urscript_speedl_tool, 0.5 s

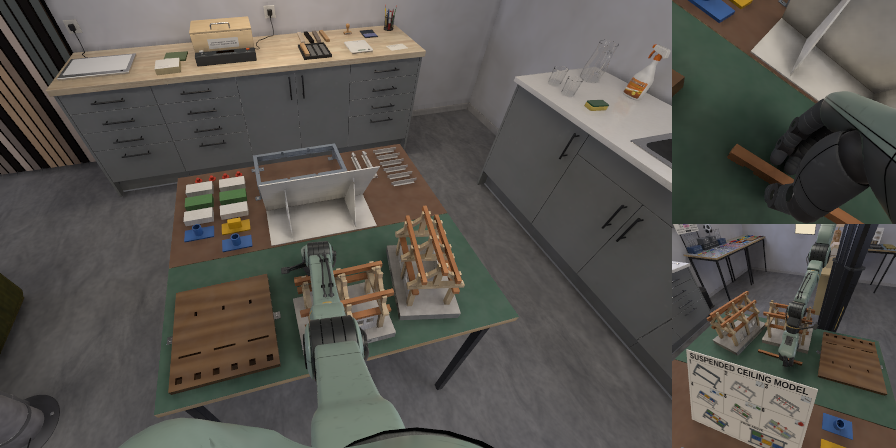R -83 949 633, 2 100 -9, -17 9 98, 22, tips 20 36 149, 31 77 150, 8 77 150, -13 48 80. Base. Head 42 47. Camera 951, 0 74 68, 100 0 0

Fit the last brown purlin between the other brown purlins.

speedl(in_tool([0.000, -0.001, 0.001, 0.00, 0.00, 0.00]), a=5)
rq_move(226)
set_thumb([0.000, 0.011, 0.000])
set_index([0.001, -0.013, 0.001])
set_middle([0.000, -0.009, 0.000])
set_ring([0.000, 0.000, 0.000])
set_base([0.000, 0.000, 0.000])
set_head([0.00, 0.00])
